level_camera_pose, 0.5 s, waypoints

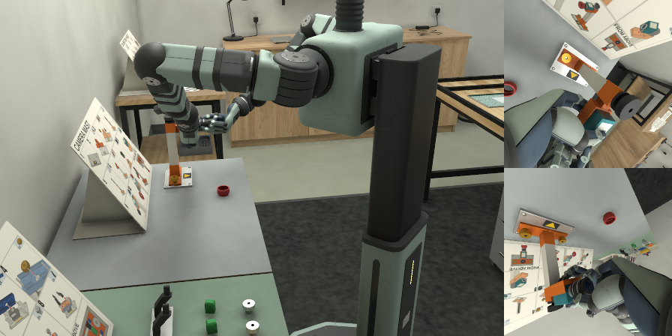R -167 525 1483, -99 -5 -11, 6 57 -82, 12, tips 13 22 105, 13 57 105, 6 37 54, -8 35 49. L -217 529 1475, -4 0 100, 3 -100 0, 33, tips 12 -14 104, 20 -59 106, 4 -60 105, -8 -37 47. Base. Camera 710, -1 42 91, 100 3 0
R458631621401495489506557418012t500500500i500500500m500500500r500500500 L446632619496500600503400500033t500500500i500500500m500500500r500500500 B500500500

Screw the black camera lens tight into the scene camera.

R458631621401495489509531405000t502515496i502487496m500501498r500501498 L446632619496499600503400500018t504465488i498519494m500517494
